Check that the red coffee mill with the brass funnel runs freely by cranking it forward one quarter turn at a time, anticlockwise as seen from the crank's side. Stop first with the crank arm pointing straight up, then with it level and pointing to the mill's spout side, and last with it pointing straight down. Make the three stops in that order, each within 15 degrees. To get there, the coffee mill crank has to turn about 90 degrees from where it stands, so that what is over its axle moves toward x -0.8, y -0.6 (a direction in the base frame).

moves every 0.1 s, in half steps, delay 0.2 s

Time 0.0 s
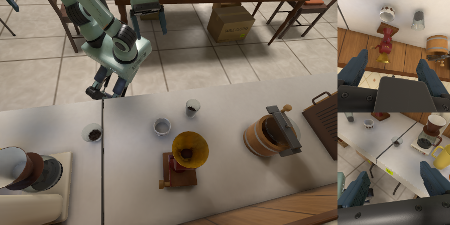C561 R361586393558555440443475422094e348565499 L494596386527567431593499536094e405572441

hold
L504502488504502502500
L512504468510506503500
L518508441520512504500
L518514419528520503500
L512520405530526503500
L507524397530532500500
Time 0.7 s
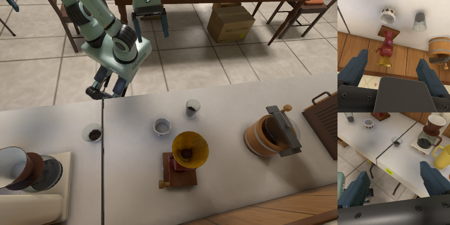C561 R361586393558555440443475422094e348565499 L495597380524573435595498532094e409569439

L503524397529536497500
L499524400525540495500
L497524403522542493500
L495524407518542491500
L494522409515544490500
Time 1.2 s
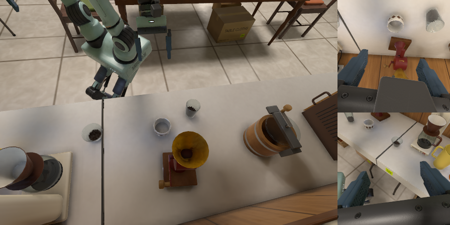C561 R361586393558555440443475422094e348565499 L497602359510585449600493507094e425561429

L493522410513544489500
L494522413510544485500e562498456
L496522414509542482500e556502455
L497522417508540477500
L498520418507538474500
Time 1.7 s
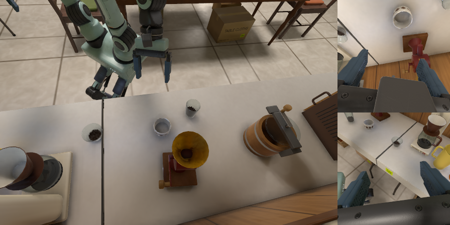C561 R361586393558555440443475422094e348565499 L495607340502590457595485473094e441559420

L499520420504538471500
L500520423503536468500
L499520425504534466500
L499522425504532466500
L501522426504530463500
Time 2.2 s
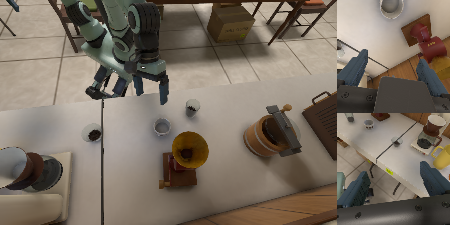C561 R361586393558555440443475422094e348565499 L495611323509591460579469447094e451560411

L501522426505528462460
L501522426503526461500
L501520426504524459500
L504520425502524458500
L503518422500522457500
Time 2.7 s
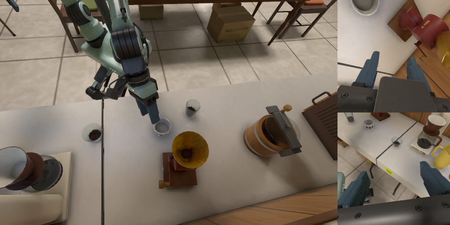C561 R361586393558555440443475422094e348565499 L495615309523589460558455432053e462563404

L504520420499520454500
L503520418499516454500
L502524415498514452500
L503526413496512452500
L503530413492508455500
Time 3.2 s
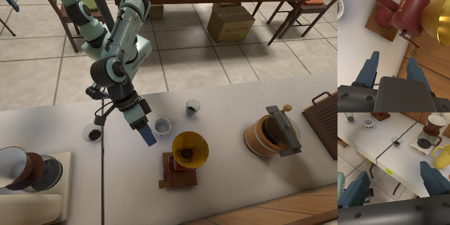C561 R361586393558555440443475422094e348565499 L496620290545578456528441424054e478574392

L502530415488502459500
L502528424485498469500
L501524439485498476500
L503516461490500485500
L501508480
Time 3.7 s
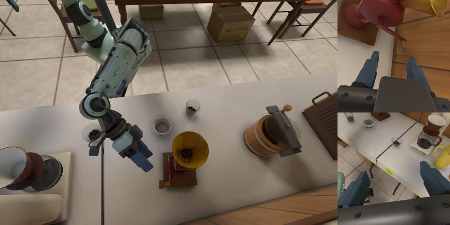C561 R361586393558555440443475422094e348565499 L496627273563559450507431428054e477589376

L502502492
hold
hold
L501502498
L507508490497500501500
L516516479
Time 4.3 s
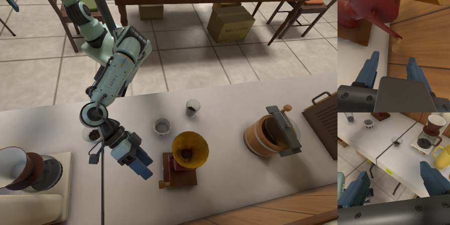C561 R361586393558555440443475422094e348565499 L496628269566554448504429430054e476593372

L526526464496500500500
L534532457496500498494
L539534453496500500500
L540534455496500500494
L537530461
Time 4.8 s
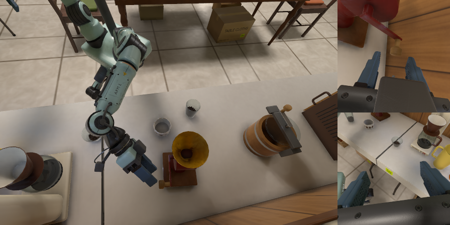C561 R361586393558555440443475422094e348565499 L500633263566553447504427432048e475599369

L532526469498500499495
L523518478
L514512487498500499500
L506506492
hold
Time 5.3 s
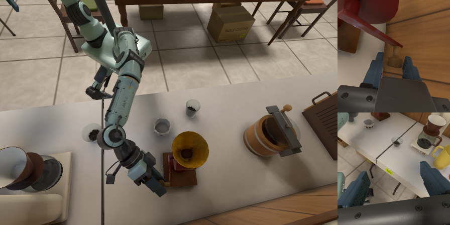C561 R361586393558555440443475422094e348565499 L507638256566552446504426433038e473610363

hold
L500500500500500500485
hold
hold
hold
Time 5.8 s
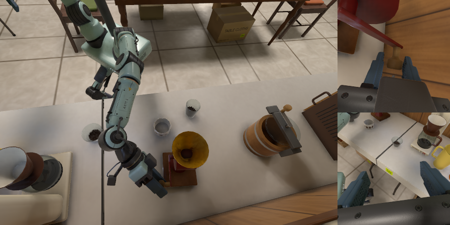C561 R361586393558555440443475422094e348565499 L508639255566552445503425433025e472612362

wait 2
L501492503
L501482503
L502466505
L500452509
L501446516
L499444522502500501500
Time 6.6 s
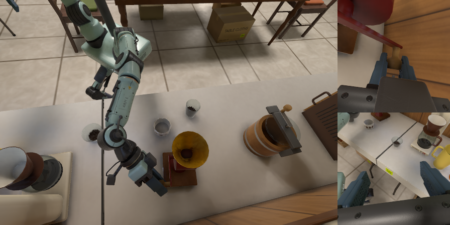C561 R361586393558555440443475422094e348565499 L508636256566552446504425433026e472611362

L499444531
L498446538504500500500e524450531
L498450546507500499500e526446536
L498454555509500500500
L497460562512500499500
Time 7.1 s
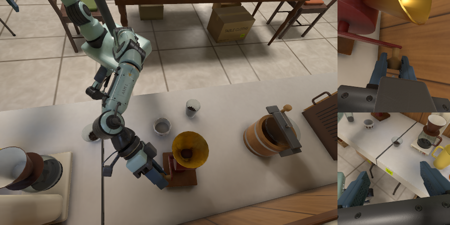C561 R361586393558555440443475422094e348565499 L508625261566552446504426433025e474602366

L497468566513500500500
L498478564515498501500
L498484560515498501500
L497492548512498502500
L499496536509500500500
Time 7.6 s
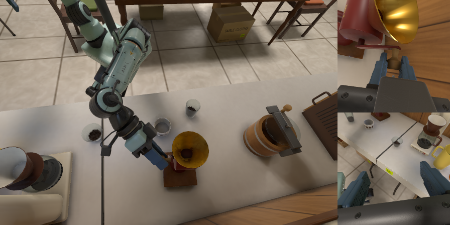C561 R361586393558555440443475422094e348565499 L507617273565557450504431427026e479590376

L499500520
L500500509
hold
hold
hold
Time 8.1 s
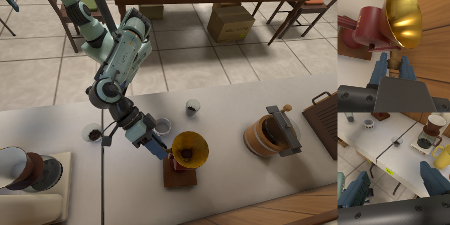C561 R361586393558555440443475422094e348565499 L507616279565559452504435424025e479584381

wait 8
L500500509504500502500
L499502520506500501500
L497504535509500500500
L498508546511498501500
L497516553513498500500
L496524554515500501500
L497532553515500501500
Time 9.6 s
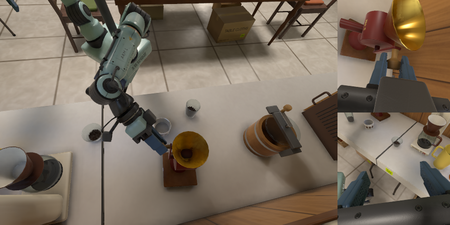C561 R361586393558555440443475422094e348565499 L506616284565561454504437422025e479580385

L498536551515500501500
L498544546515500501500
L499548540515500501500e501490514
L498554533512500502500
L499556527511498501500
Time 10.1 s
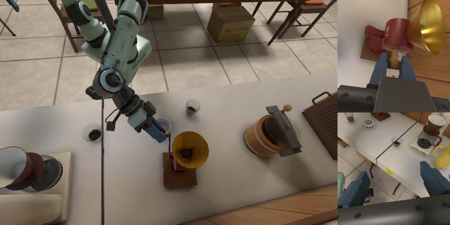C561 R361586393558555440443475422094e348565499 L506622295565565461504445416026e477574391

L499554522509500500500
L499550515
L500540509504500500500
L500530504
L499518502
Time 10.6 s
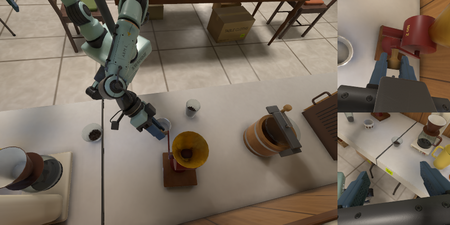C561 R361586393558555440443475422094e348565499 L505633300565568465504451413026e477574392

hold
L500504500502500501500
hold
hold
L500500500
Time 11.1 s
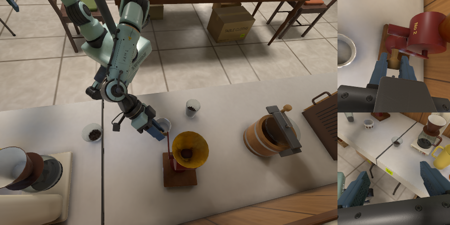C561 R361586393558555440443475422094e348565499 L505637301565568466504452412025e478575391

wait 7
L500508500
L500518500
L500532496
L500546491
L501554485
L501560476
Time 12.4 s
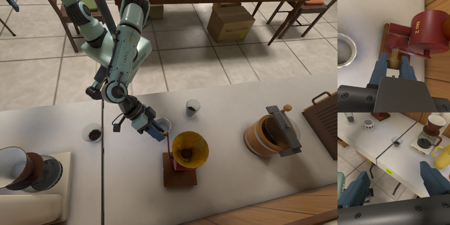C561 R361586393558555440443475422094e348565499 L505639300565568466504452412026e479575391

L501560469
L503558461e526558455
L504556454
L504548450
L504542446
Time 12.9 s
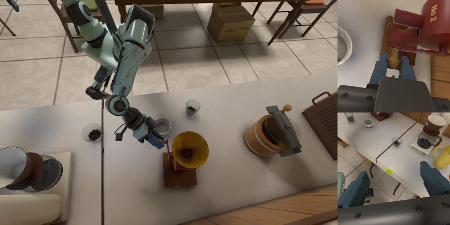C561 R361586393558555440443475422094e348565499 L506651295565568466504452412025e483584383

L503538443
L503530443
L503524447
L503518461
L502512471
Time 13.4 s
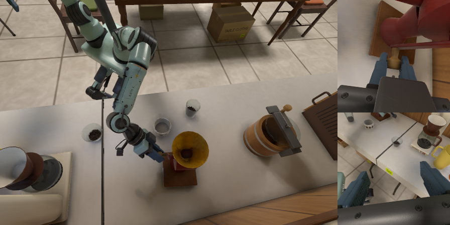C561 R361586393558555440443475422094e348565499 L506659284565568466504452412025e484597374

L502510483
hold
hold
hold
L500500500500500500500
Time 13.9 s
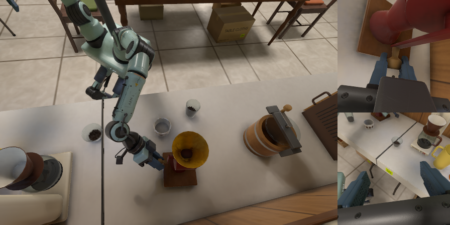C561 R361586393558555440443475422094e348565499 L507660278565568466504452412025e482603369

hold
hold
hold
L500498500500500500500
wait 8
L500500500500500500525
hold
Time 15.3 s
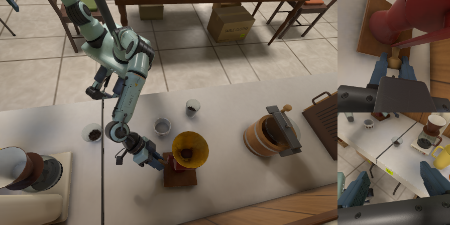C561 R361586393558555440443475422094e348565499 L507660278565568466504452412025e482603369

hold
hold
L496498503
L488494505501500503500
L476480512
L463462519
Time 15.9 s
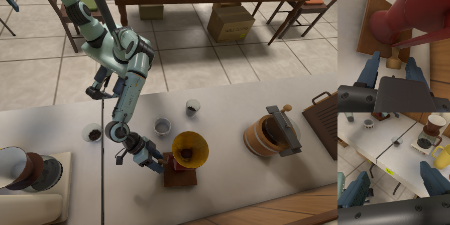C561 R361586393558555440443475422094e348565499 L506660278565568466504452412050e482603369

L453442525500500500540
L447428528500500500540
L445422527500500500535
L447420528
L450422526
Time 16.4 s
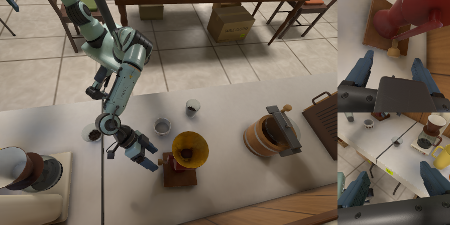C561 R361586393558555440443475422094e348565499 L499652282565568466505452412089e480596372

L456426524e485468519
L465436520
L475450514
L486466509
L491482504
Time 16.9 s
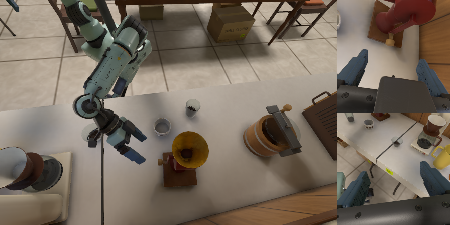C561 R361586393558555440443475422094e348565499 L489637287565568466505452412093e476587377

hold
hold
hold
hold
hold
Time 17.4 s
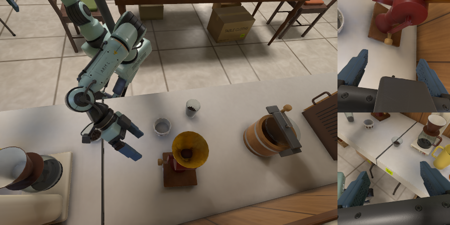C561 R361586393558555440443475422094e348565499 L487631288565568466505452412093e475585378

hold
hold
hold
hold
hold
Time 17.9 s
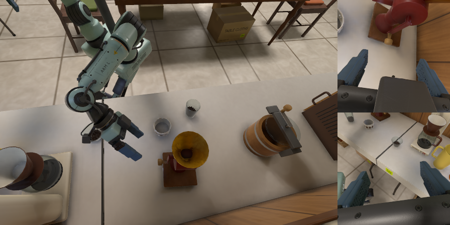C561 R361586393558555440443475422094e348565499 L487631288565568466505452412093e475585378

hold
hold
hold
hold
hold
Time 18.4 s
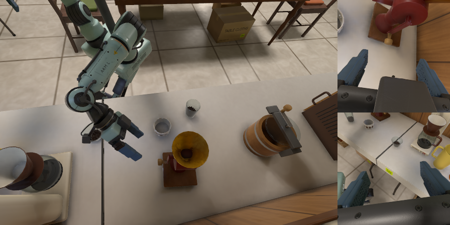C561 R361586393558555440443475422094e348565499 L487631288565568466505452412093e475585378

done
